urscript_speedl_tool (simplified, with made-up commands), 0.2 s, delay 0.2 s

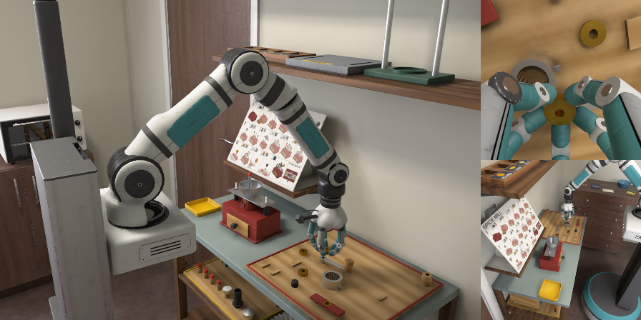R 261 703 1155, -1 100 0, 56 0 83, 23, tips 0 -20 145, 18 -6 146, 11 15 145, -12 16 146, -19 -7 145. Camera 818, 0 34 94, 100 0 0

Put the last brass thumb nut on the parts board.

speedl(in_tool([-0.200, -0.087, 0.072, -0.02, 0.00, 0.06]), a=5)
rq_move(242)
set_thumb([0.000, 0.000, 0.000])
set_index([-0.001, -0.005, 0.000])
set_middle([0.000, 0.000, 0.000])
set_ring([0.000, 0.000, 0.000])
set_little([0.000, 0.000, 0.000])
